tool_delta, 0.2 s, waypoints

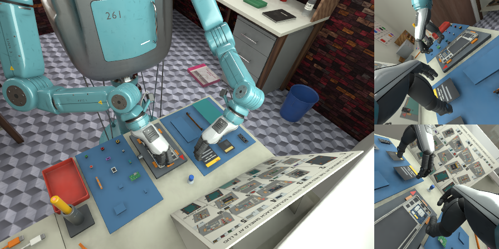R -42 582 331, 1 100 -2, 72 -2 -69, 20, tips 17 23 107, 17 72 108, 7 44 74. L 123 589 380, 0 100 -1, 76 0 65, 81, tips 15 1 124, 21 -94 125, 4 -94 125. Base. Camera 641, 7 77 63, 100 -9 0

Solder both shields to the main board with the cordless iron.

R464499481502500493505t500497500i500503500m500499500 L500500500501500501500t500500500i500500500m500500500 B500500500
